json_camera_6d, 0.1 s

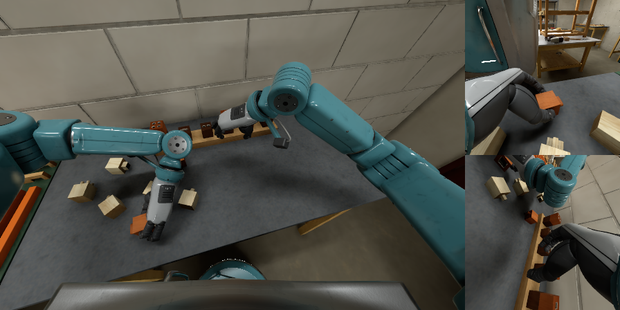R 4 -60 468, 4 26 96, -99 -9 6, 57, tips 16 11 124, 21 83 125, 4 83 125. L -224 174 397, -60 64 47, -35 -75 57, 35, tips 15 -21 124, 21 -71 125, 4 -71 125. Base. Camera 459, 0 -61 -79
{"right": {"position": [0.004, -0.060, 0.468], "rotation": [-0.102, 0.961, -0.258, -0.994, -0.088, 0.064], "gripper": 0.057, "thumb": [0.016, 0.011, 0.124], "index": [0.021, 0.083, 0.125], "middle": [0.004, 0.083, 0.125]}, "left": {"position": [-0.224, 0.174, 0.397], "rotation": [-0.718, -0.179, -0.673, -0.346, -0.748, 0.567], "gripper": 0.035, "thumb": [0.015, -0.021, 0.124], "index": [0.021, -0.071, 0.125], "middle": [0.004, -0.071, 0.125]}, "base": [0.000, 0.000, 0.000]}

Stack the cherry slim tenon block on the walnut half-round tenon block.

{"right": {"position": [0.011, -0.028, 0.453], "rotation": [-0.288, 0.837, -0.466, -0.957, -0.233, 0.172], "gripper": 0.059, "thumb": [0.016, 0.010, 0.124], "index": [0.022, 0.084, 0.125], "middle": [0.004, 0.084, 0.125]}, "left": {"position": [-0.223, 0.163, 0.384], "rotation": [-0.717, -0.179, -0.674, -0.346, -0.748, 0.567], "gripper": 0.020, "thumb": [0.017, -0.047, 0.117], "index": [0.021, -0.054, 0.121], "middle": [0.004, -0.062, 0.123]}, "base": [0.000, 0.000, 0.000]}
